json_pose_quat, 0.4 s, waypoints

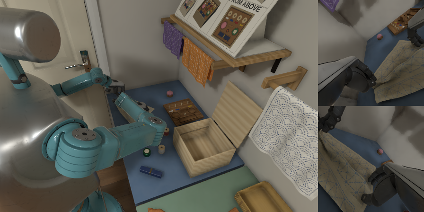R 534 23 15, 1 1 -100, 100 -10 1, 38, tips 15 20 124, 21 73 125, 5 73 125. L 558 215 57, 3 0 -100, -99 10 -3, 0, tips 13 -45 122, 20 -53 125, 4 -52 124. Base. Camera -18 -554 807, 59 46 -67, 63 -78 2
{"right": {"position": [0.534, 0.023, 0.015], "rotation": [0.002, 0.741, 0.672, 0.006], "gripper": 0.038, "thumb": [0.015, 0.020, 0.124], "index": [0.021, 0.073, 0.125], "middle": [0.005, 0.073, 0.125]}, "left": {"position": [0.558, 0.215, 0.057], "rotation": [0.012, -0.672, 0.740, -0.012], "gripper": 0.000, "thumb": [0.013, -0.045, 0.122], "index": [0.020, -0.053, 0.125], "middle": [0.004, -0.052, 0.124]}, "base": [0.000, 0.000, 0.000]}

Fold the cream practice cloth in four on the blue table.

{"right": {"position": [0.533, 0.022, 0.012], "gripper": 0.000, "thumb": [0.018, 0.056, 0.112], "index": [0.020, 0.050, 0.118], "middle": [0.004, 0.060, 0.121]}, "left": {"thumb": [0.020, -0.075, 0.105], "index": [0.020, -0.030, 0.113], "middle": [0.005, -0.042, 0.119]}}
